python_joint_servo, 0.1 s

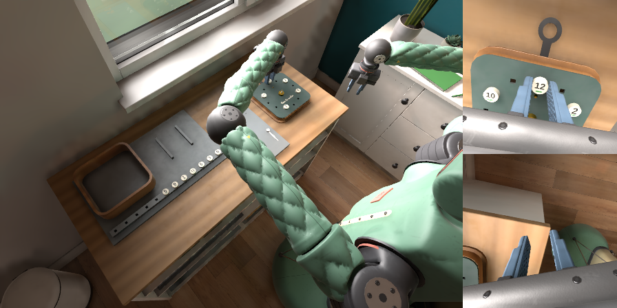R joints 101 98 -99 136 -90 92 108, 455 -512 90, 0 0 -100, -94 -34 0, 30. L joints 95 -7 -100 68 -82 82 68, 781 -329 55, 0 0 -100, -10 -99 0, 23. Torso joints 527. Base. Camera 303 452 968, 32 -36 -88, -73 -69 1
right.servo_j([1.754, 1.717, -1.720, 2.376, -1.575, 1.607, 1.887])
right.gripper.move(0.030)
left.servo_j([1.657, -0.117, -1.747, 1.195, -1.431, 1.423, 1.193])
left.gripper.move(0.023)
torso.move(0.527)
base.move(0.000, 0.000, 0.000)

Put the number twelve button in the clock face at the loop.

left.servo_j([1.644, -0.118, -1.756, 1.193, -1.440, 1.412, 1.193])
left.gripper.move(0.000)
